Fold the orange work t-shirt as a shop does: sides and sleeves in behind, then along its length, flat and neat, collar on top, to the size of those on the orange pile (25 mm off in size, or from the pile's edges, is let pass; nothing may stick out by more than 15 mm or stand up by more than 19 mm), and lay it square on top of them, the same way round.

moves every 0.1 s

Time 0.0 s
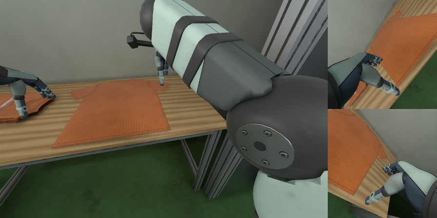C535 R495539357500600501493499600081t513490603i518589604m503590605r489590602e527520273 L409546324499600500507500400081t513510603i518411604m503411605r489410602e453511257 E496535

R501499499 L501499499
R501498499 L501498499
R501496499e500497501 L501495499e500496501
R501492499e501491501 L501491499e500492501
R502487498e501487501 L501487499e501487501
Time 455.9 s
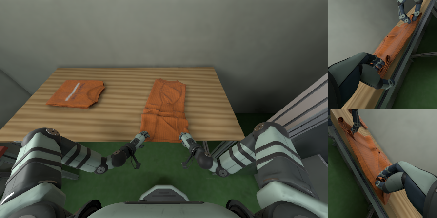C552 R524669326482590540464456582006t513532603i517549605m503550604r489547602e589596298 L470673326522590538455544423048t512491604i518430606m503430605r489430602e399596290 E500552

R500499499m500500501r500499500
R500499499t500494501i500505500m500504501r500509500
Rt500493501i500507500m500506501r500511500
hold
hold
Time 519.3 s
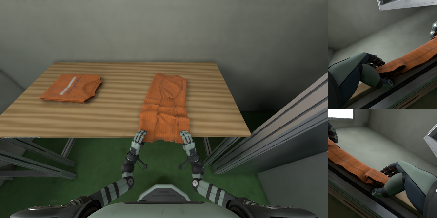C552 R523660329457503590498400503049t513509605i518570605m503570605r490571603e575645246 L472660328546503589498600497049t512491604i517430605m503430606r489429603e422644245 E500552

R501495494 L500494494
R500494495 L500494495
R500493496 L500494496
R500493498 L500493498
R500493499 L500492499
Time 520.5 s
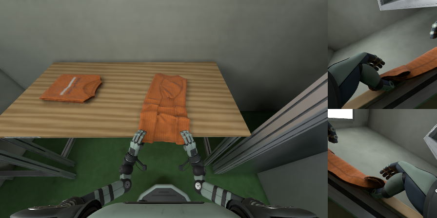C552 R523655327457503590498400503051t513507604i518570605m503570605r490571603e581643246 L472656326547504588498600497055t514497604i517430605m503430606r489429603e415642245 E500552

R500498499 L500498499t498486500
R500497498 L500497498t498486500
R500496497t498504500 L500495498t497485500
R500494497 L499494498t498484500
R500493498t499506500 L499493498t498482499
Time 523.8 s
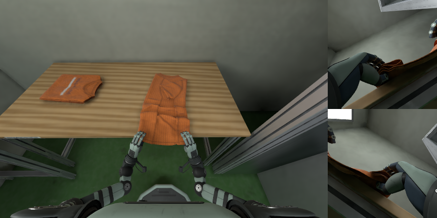C552 R523653325457502590499400502024t512534600i518570605m503570605r490571603e582643244 L472655324546502589498600498024t511466600i517430605m503430606r489429603e415642244 E500552

R500499502t501477504 L500497502499500500500t501522505
R500498501t501478503 L500496501t502523504
R500496499 L500495499t501515501
Rt500494500 Lt501507500
hold
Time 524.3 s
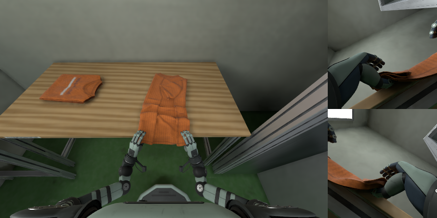C552 R523652325457504590498400503048t512510604i518570605m503570605r490571603e584642244 L471653324546503589498600497047t512490605i517430605m503430606r489429603e413641244 E500552

R500499499 Lt500502500
hold
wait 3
R500498498 L500498499e499500497
R500496497 L500497499e498500497
R500495497 L500496499
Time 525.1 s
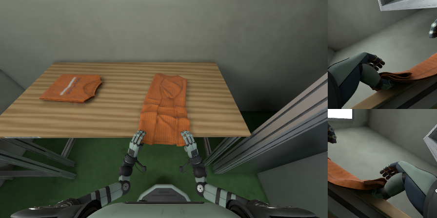C552 R523651325457504590498400503049t512508604i518570605m503570605r490571603e584641244 L472653324546503588498600497049t512492605i517430605m503430606r489429603e413641243 E500552

R500495497 L500496500
R500495498 L500496500
R500496498 L500496499
R500496498 L500496499
R500496499 L500496499
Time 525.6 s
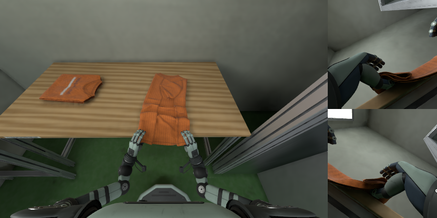C552 R523649324457504590498400503049t512508604i518570605m503570605r490571603e586640244 L472651324546503588498600497049t512492605i517430605m503430606r489429603e411640244 E500552

R500497499
hold
hold
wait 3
R500501500t500503500i500497500m500497500r500498500 L500501499t500498500i500502500m500503500r500502500
R500503500t500506500i500495500m500495500r500495500 L500503499t500495500i500505500m500505500r500505500
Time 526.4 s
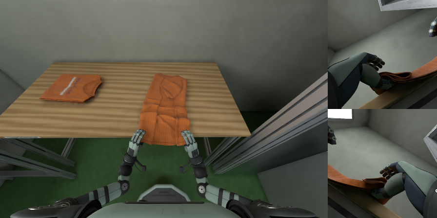C552 R523649324457504590498400503049t512509604i518570605m503570605r490570603e586640244 L472651324546503588498600497049t513492605i517430605m503431606r489430603e411640244 E500552

R500503500i500495500m500495500 L500504500m500505500
R500503500t500505500i500495500m500495500r500495500 L500503500t500495500i500505500m500506500r500505500
R500504501t500504500i500495500m500495500r500495500 L500503499t500496500i500505500m500506500r500505500
R500504500t500504500i500495500m500495500r500494500 L500503499t500496500i500505500m500506500r500506500
R500504500i500495500m500495500r500494500 L500503500t500496500i500505500m500506500r500506499
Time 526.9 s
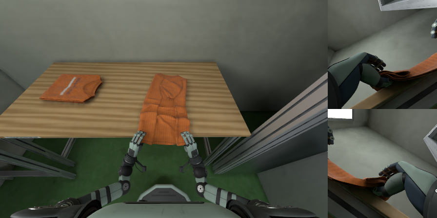C552 R523651324457504590498400503033t513516604i517561605m503561605r490562603e585641244 L471653324546503588498600497033t513485605i517438605m503440606r489438603e413641244 E500552

R500504500t500503500i500495500m500495500r500494500 L500503500t500496500i500505500m500506500r500506499
R500504501t500503500i500495500m500495500r500494500 L500504499t500495500i500505500m500506500r500506500
R500503500t500504500i500495500m500495500r500494500 L500504499t500495500i500505500m500506500
R500503500i500495500m500495500r500494499 L501503500t500495500i500505500m500506500r500505500
R500504500t500504500i500495500m500495500r500494499 L501503500t500495500i500505500m500506500r500506500
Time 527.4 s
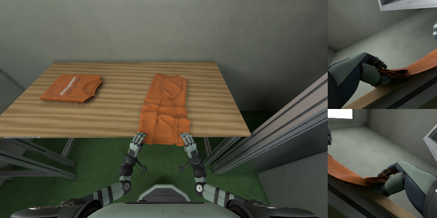C552 R523653325457504590498400503021t513521604i517554605m503554605r490552602e583642244 L472655324546503588499600497018t513478605i517446605m503449606r489446602e415642244 E500552

R500503500t500504500i500495500m500495500r500494500 L500502499t500495500i500505500m500506500r500505500
R500502500t500504500i500495500m500495500 L500502499t500495500i500506500m500506500r500505500
Rt500504500i500495500m500495500r500495500 Lt500494500i500506500m500506500r500506500
Rt500504500i500495500m500494500r500495500 Lt500494500i500506500m500506499r500506500
Rt500505500i500494500m500494500r500495500 Lt500494499i500506499m500506499r500506500
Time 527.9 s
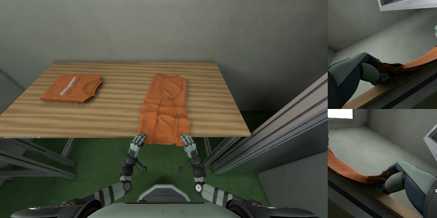C552 R523655325457504590498400503007t513526604i517546606m503546606r490544602e581643244 L472656324546503588498600497003t513471605i517454606m503458606r489455602e416642244 E500552

Rt500505500i500494499m500494499r500495500 Lt499493499i500507498r500506500
Rt500505500i500494498m500494499r500495500
Rt500506500i500495499 Lt500497499
Rt500510497i500495498m500497498 Li500505499r501502499
Rt502526489i498486494m501492495
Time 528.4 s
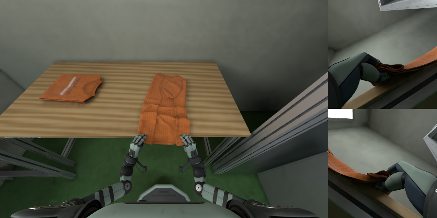C552 R523655325457504590498400503002t513528606i518543606m503541606r490539603e582643244 L472656324546503588498600497002t513472606i518457606m503459607r489461603e416642244 E500552

Rt505538478i497477488m502487492 Lt500494499i500502500
Rt506541475i496475486m502485492 Lt502478492i499509496m501507496
Lt504464482i498517491m502512493
Rt506542474i496475485m502485491 Lt506456473i497523487m502515491
hold
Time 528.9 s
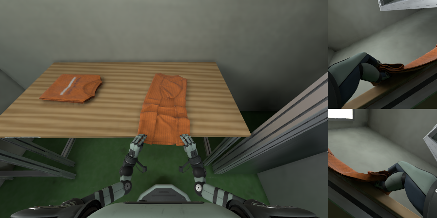C552 R523655325457504590498400503000t513529605i518542605m503541606r490539603e582643244 L472656324546503588498600497000t513470605i518458605m503460606r490461602e416642244 E500552

hold
Lt507457473
R500499499 Li497524486
hold
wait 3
R500497499497501500500 L500495500497501500500
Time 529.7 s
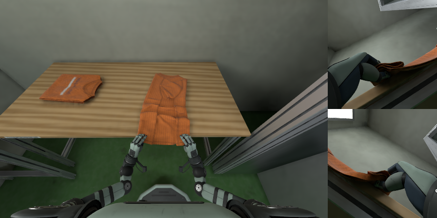C552 R523655325457504590498400503000t513529605i518542605m503541606r489539603e582643244 L472656324546503589498600497000t512470605i518458605m503460607r490461602e416642244 E500552

R499494498494501500500 L500491501494501500500
R499493497494501500500 L500490501494501500500
R500492498494501500500 L501491500494501500500
R500492499493501500500 L501492500493501500500
R499491498493501500500 L500491500493501500500
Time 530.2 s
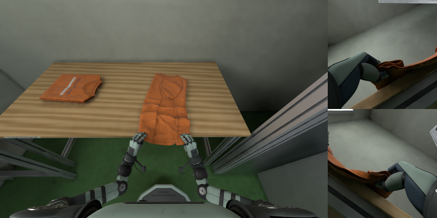C552 R523651325459515590499401515000t513529605i518542605m503541606r489539603e588639244 L472652325548514587498599485000t512469605i518458605m503459607r490462602e407638245 E500552

R499491498493501500500 L500491500493502500500
R499492499493501500500 L500492501493502500500
R498494500494502501500 L500494504494502500500
R497495501494503501500e499501496 L499495506494503501500
R496495502494503500500 L498495508494504501500
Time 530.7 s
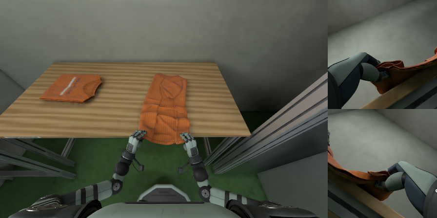C552 R522648325462526589500404528000t513529605i518541605m503541606r489539603e592637243 L472649327551525582497596473000t512469605i518458605m503459607r490462602e400633247 E500552

R496495502494503500500 L498495508494504500500e490491503
R496496502494504501500 L498496508494503500500
R496496502494504501500 L499496507494503501500
R496496502494503500500 L498495507494503501500
R496495502494503500500 L499495508494504501500
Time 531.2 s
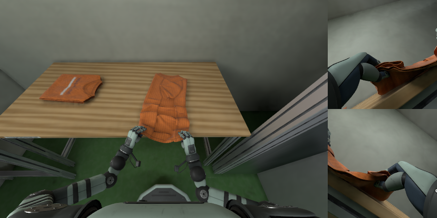C552 R520646326467536587503408539000t513529605i518541605m503541606r489539603e590638243 L471647331556534576494592462000t512469605i518458605m503459607r490462602e395628249 E500552

R496495502494503501500 L498495508494504501500
R497496502494503501500 L499496507494503501500
R497496502494504501500 L499496508494503501500
R497496502495503501500 L499496507494503501500
R497497501497502501500 L499497504
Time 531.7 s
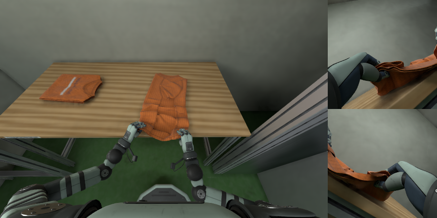C552 R518645328472545585507413548000t513529605i518541605m503541606r489539603e587640244 L470646336559544568490587452000t512469605i518458605m503459607r490462602e391622253 E500552

L500498500499501500500
L500499499
R501500499
hold
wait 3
R501498499 L501498499
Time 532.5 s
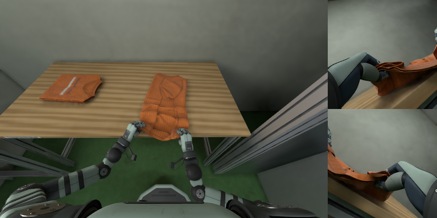C552 R518645328472545585508413549000t513529605i518541605m503541606r489539603e587640244 L470645336560544567490587452000t512469605i518458605m503459607r490462602e390621253 E500552

R501493499e500493498 L501493499e501495498
R500486499e500486498 L500486499e501487498
R500480499e500480500 L500480499e500481500
R500475499e501478501 L500475499e499477501
R501472499e502477501 L501472499e498476501
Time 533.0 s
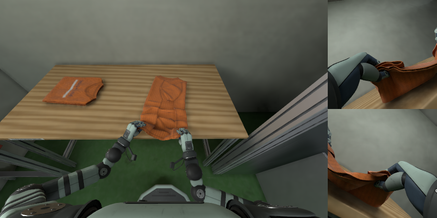C552 R518644328472545585508413549000t513529605i518541605m503541606r489539603e587639243 L470645336560544567490587452000t512469605i518458605m503459607r490462602e390620252 E500552

R501475499e501478501 L501475499e499478501
R500478499e500479500 L501478499e500479501
R500480499e500479500 L500479499e501480500
R500479499e500479500 L500478499e500479500
R501478499e501479500 L501477499e500479501
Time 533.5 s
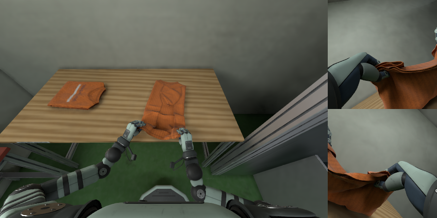C552 R518643328472545585508413549000t513529605i518541605m503541606r489539603e587640243 L470644336560544567490587452000t512469605i518458605m503459607r490462602e390621252 E500552

R501479499e501479500 L501479499e501480501
R500480499e500479500 L500481499e501480500
R500479499e500479500 L500480499e501479500
R500481499e500479499 L500481499e501481500
R501487499e500482499 L501486499e503484500
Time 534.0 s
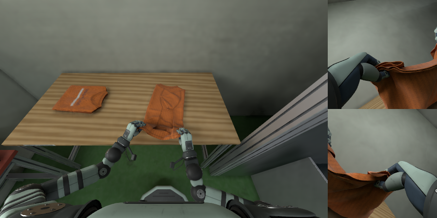C552 R518643328472545585508413549000t513529605i518541605m503541606r489539603e587640243 L470644336560544567490587452000t512469605i518458605m503459607r490462602e390621252 E500552

R501494499e500490499 L501493499
hold
R500499499
hold
hold
hold
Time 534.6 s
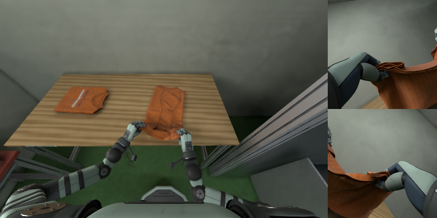C552 R518645328472545585508413549000t513529605i518541605m503541606r489539603e587640243 L470645336560544567490587452000t512469605i518458605m503459607r490462602e391622252 E500552

hold
hold
R501499501497496500500 L501499501498499501500
R501498504495492500500 L501498504496499502500
R502498505494490501500 L501497505495500502500
R502498505494490501500 L501497504494500501500
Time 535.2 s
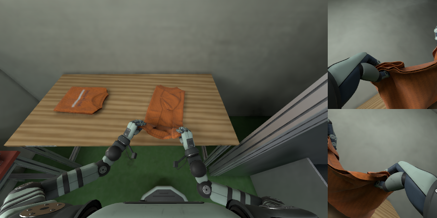C552 R517645329463551577502417556000t513529605i518541605m503541606r489539603e593637246 L470645338559549564488584446000t512469605i518458605m503459607r490462602e390620253 E500552

R502498505494491500500 L501498504494500501500
R501497505495491500500 L500498504495500501500
R500497505495491500500 L500497504495500501500
R500497505495490500500 L500497504494500501500
R501498505494491500500 L500498505494500501500
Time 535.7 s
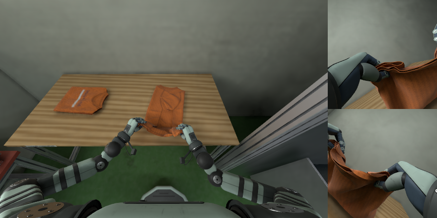C552 R517644332450558564491423563000t513529605i518541605m503541606r489539603e602628252 L470645340557557559487577437000t512469605i518458605m503459607r490462602e388618256 E500552

R501498505494491500500 L501498504495500501500
R501498504493494499500 L501497503493501501500
R501497503492496498500 L500497503491501501500
R500497502491497498500 L499497503491500502500
R499497503491498499500e505491507 L500497502491500502500
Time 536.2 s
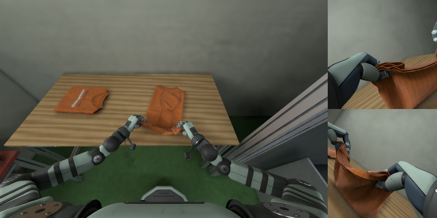C552 R517643334447568550483433573000t513529605i518541605m503541606r490539603e608619258 L470644343556566549485567427000t512469605i518458605m503459607r490462602e386613258 E500552

R499497503491498499500 L500497502491500502500
R499497503491498498500 L500497503491500502500
R500497503491497498500 L500497503491500502500
R499497503491497498500 L500497503491500502500
R499497503491498498500 L500497502491501502500e499495505
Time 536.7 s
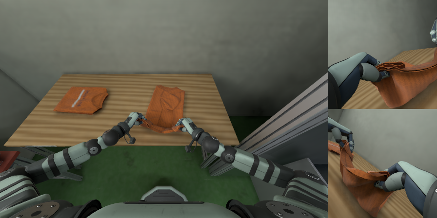C552 R516643336447577535478447582000t513528605i518541605m503541606r490539603e610614263 L470643344554576537484553417000t512468605i518458605m503459607r490462602e385608262 E500552

R500497503491498498500 L500497502491501502500
R500497503491498497500 L500498502491500502500
R499497503491497497500 L500497503491500502500
R499497503491497498500 L500498503491500502500
R499497503491498498500 L499497503491500502500
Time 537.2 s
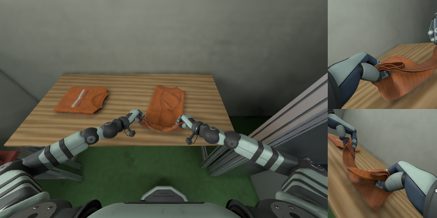C552 R516642338450584520472463588000t513528605i518541605m503541606r490539603e610608270 L470642346551582524482537409000t512468605i518458605m503459607r490462602e385605266 E500552

R499497503491498497500 L500497503491500502500
R499497503491498497500 L500497503491500502500
R500496502492501498500e493496513 L499497502492500501500
R500494501493504498500 L499495501493500501500
R500494500493506498500 L499494501493501502500
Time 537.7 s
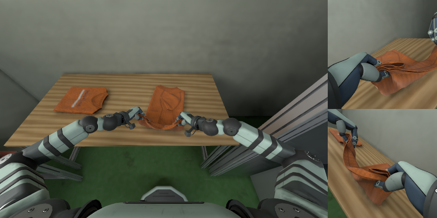C552 R516640339454588508473478594000t513528605i518541605m503541606r490539603e608604277 L469641347549586511482523404000t512468605i518458605m503459607r490462602e386601272 E500552

R499494501493506498500 L499493501493501502500
R499494501493506498500 L499494501493500501500
R499494501493506498500 L499494502493500501500
R500494501493506499500 L499494502493500502500
R500494501493506499500 L499494501493500502500
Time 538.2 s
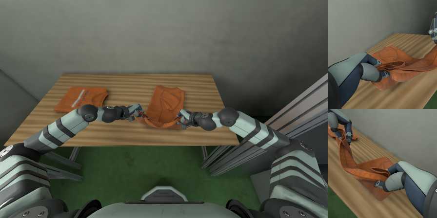C552 R516637339457590501483491598000t512528605i518541605m503541606r490539603e604601285 L468638348547588499481509402000t512468605i518458605m503459607r490462602e389598278 E500552

R500493501493507499500 L499494501493500502500
R499494500493507499500 L499494501493500502500
R499494500493506499500 L500494501493500501500
R500494501492506499500 L499494501493500501500
R500494501492506500500e491484514 L499494502493500502500e510497512
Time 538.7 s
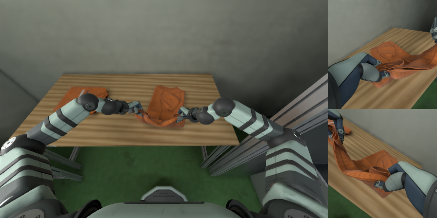C552 R515635340458590493495505600000t512528605i518540605m503541606r490539603e598596292 L468635349545588487481496402000t512468605i518458605m503459607r490462602e392594283 E500552

R500494500493506500500e493480512 L499495501493500502500
R500494500493506500500e493480511 L500494501493500502500
R500494500493506500500e493481510 L499494501493500502500
R500494501493506500500e494482509 L499494501493500502500
R500495501493506500500e494483508 L499495501493500501500
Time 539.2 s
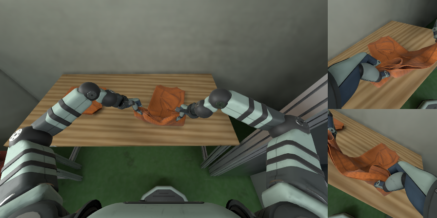C552 R515632341456589486507518598000t512528605i518540605m503541606r490539603e595585297 L467632349543587476481482403000t512468605i518458605m503459607r490462602e396591289 E500552

Re495488505 L500497500
R500498499499501500500 L500498499
hold
hold
hold
hold
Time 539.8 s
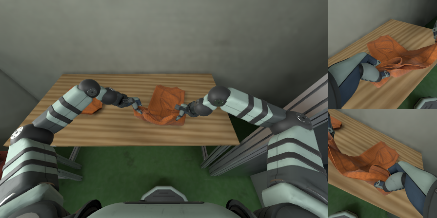C552 R515631341456589485509521597000t512528605i518540605m503541606r490539603e594582299 L467631350543586474482480404000t512468605i518458605m503459607r490462602e397590290 E500552

hold
hold
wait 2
Re501496500
Re502485500
R500499499e501477501
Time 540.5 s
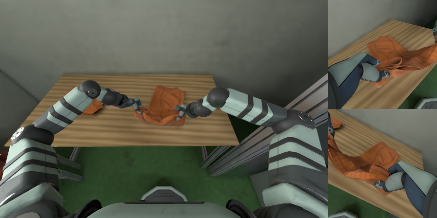C552 R515632341456589485508521597000t512528605i518540605m503541606r490539603e594580298 L467633350543586474481480404000t512468605i518458606m503459607r490462602e397590290 E500552

Re499476500
Re499475500
Re497474500
Re496476500
Re495478500
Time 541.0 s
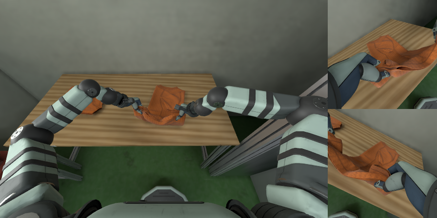C552 R515631341456589485509521597000t512528605i518540605m503541606r490539603e594565298 L467632350543586474481480404000t513468605i518458606m503459607r490462602e397590290 E500552

Re493477500
hold
hold
hold
hold
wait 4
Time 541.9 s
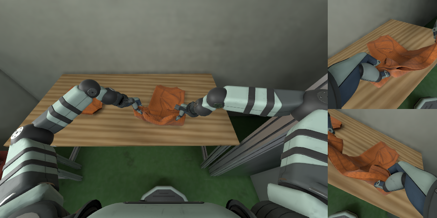C552 R515631341456589485509521597000t512528605i518540605m503541606r490539603e592559298 L467632350543586474481480404000t513468605i518458606m503459607r490462602e397590290 E500552

hold
hold
Re496491500
Re492479499
Re488474499
Re486474499
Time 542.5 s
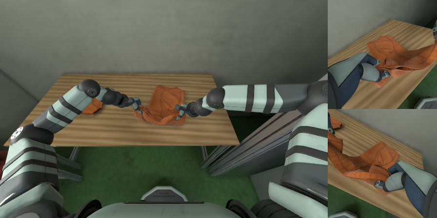C552 R515631341456589485509521597000t512528605i518540605m503541606r490539603e589552297 L467632350543586474482480404000t513468605i518458606m503459607r490462602e397590290 E500552

Re484473498
R500499499500500501500e481474498
Re479475498
Re477476498
Re475479497
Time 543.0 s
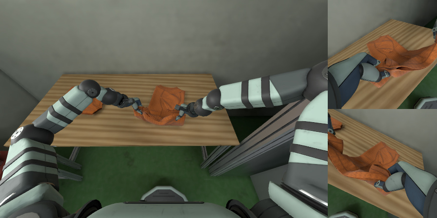C552 R515631341456588485508521597000t512528605i518540605m503541606r490539603e579538296 L467632350543586474481480404000t513468605i518458606m503459607r490462602e397590290 E500552

hold
hold
R501499499e496499501
Re496499501
hold
